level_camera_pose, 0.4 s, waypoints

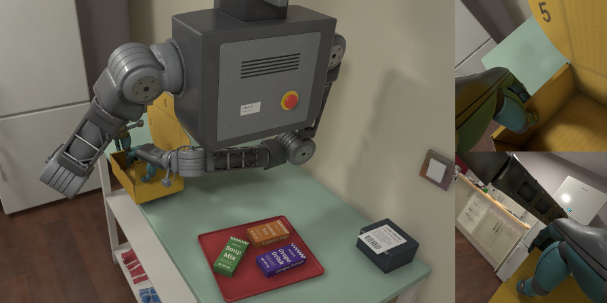R -245 713 1001, -48 82 32, -69 -58 43, 50, tips 16 14 124, 21 79 125, 4 80 125, -13 80 122. L -329 814 1231, 12 99 -10, 25 -12 -96, 3, tips 16 -40 123, 19 -59 124, 6 -56 125, -12 -54 121. Base. Camera 865, 2 53 85, 100 -5 0
R439678500452582532431442543050t500500500i500500500m500500500r500500500 L418703558512599490525488404003t500500500i500500500m500500500r500500500 B500500500

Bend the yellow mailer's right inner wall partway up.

R433683511452582532431442543050t498501500m500499500r500499500 L418705557512599489525487404000t504463477i501522490m499515492 B500500499
